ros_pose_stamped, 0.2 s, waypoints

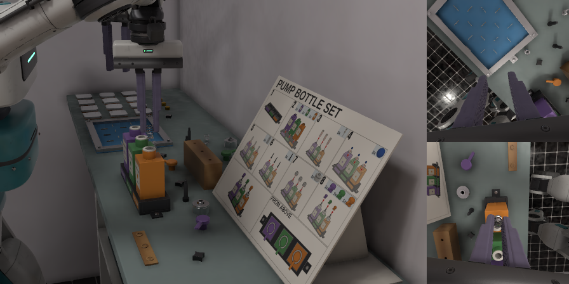R 373 -81 189, 0 -1 -100, -100 5 0, 13. L 320 320 229, 0 0 -100, 91 -42 0, 35. Base. Camera 307 -1092 509, 18 93 -33, 98 -18 2
right_pose: {position: {x: 0.3730, y: -0.0810, z: 0.1893}, orientation: {x: 0.690, y: -0.723, z: 0.002, w: 0.004}}
right_gripper: {position: 0.0133}
left_pose: {position: {x: 0.3198, y: 0.3202, z: 0.2289}, orientation: {x: -0.844, y: -0.536, z: 0.000, w: 0.002}}
left_gripper: {position: 0.0350}
base: {forward: 0.0000, left: 0.0000, turn_left: 0.000}

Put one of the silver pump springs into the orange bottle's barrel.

right_pose: {position: {x: 0.3731, y: -0.0573, z: 0.1873}, orientation: {x: 0.690, y: -0.723, z: 0.001, w: 0.000}}
right_gripper: {position: 0.0085}
left_pose: {position: {x: 0.3198, y: 0.3201, z: 0.2289}, orientation: {x: -0.844, y: -0.537, z: 0.000, w: 0.001}}
base: {forward: -0.0002, left: 0.0000, turn_left: 0.000}
